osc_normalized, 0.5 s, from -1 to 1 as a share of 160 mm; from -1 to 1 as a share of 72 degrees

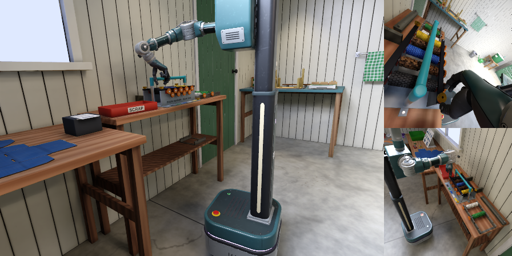R 523 -3 970, 0 1 -100, -51 -86 0, 35, tips 15 22 124, 23 72 125, 7 72 125, -10 40 66, -21 39 59. Base. Camera -283 1073 1015, 47 -84 -25, -88 -48 -4

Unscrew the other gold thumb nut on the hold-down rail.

[0.009, 0.000, -0.125, 0.000, -0.001, -0.069, 0.28, 0.000, 0.000, 0.000, 0.000, 0.000, 0.000, 0.000, 0.000, 0.000, 0.000, 0.000, 0.000, 0.000, 0.000, 0.000, 0.000, 0.000, 0.000]
